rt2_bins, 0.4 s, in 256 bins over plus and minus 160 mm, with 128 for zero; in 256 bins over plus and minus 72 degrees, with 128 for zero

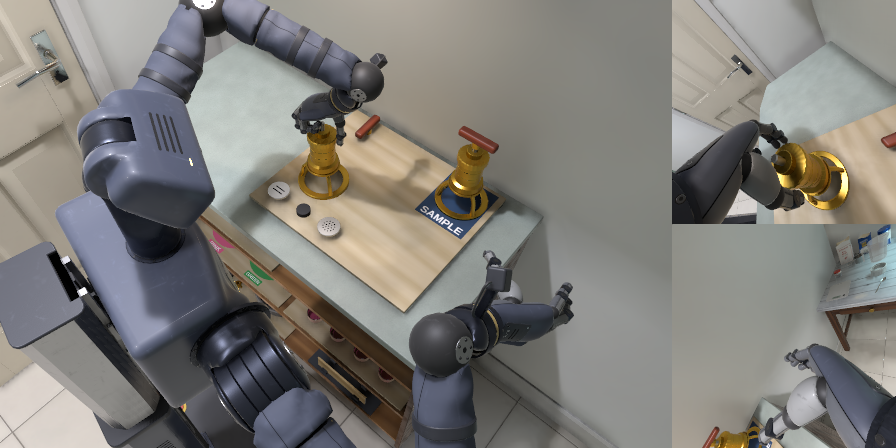R 455 -332 352, 75 56 -36, 51 -83 -22, 96, tips 15 -12 123, 21 106 124, 4 106 125, -13 107 122, -28 104 102. L 489 228 172, 0 0 -100, 41 -91 0, 73, tips 15 -3 125, 24 -91 125, 6 -91 126, -10 -40 66, -21 -39 60. Base. Camera -1 -492 1030, 35 47 -81, 80 -59 0

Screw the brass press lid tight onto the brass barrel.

0 128 128 128 128 128 128 0 128 128 128 128 128 128 128 128 128 128 128 128 128 128 128 128 128 128 128 128 125 89 128 125 128 128 133 128 128 133 128 128 128 128 128 128 128 128 128 128
